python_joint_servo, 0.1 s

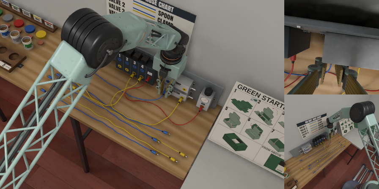R joints 18 47 83 0 49 -12, 881 -276 912, 0 0 -100, -10 -100 0, 22. Torso joints 86. Base. Camera 33 -484 2098, 54 20 -82, 42 -91 5
arm.servo_j([0.313, 0.824, 1.454, -0.002, 0.863, -0.215])
arm.gripper.move(0.022)
torso.move(0.086)
base.move(0.000, 0.000, 0.000)

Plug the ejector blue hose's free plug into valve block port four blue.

arm.servo_j([0.310, 0.780, 1.492, -0.003, 0.870, -0.252])
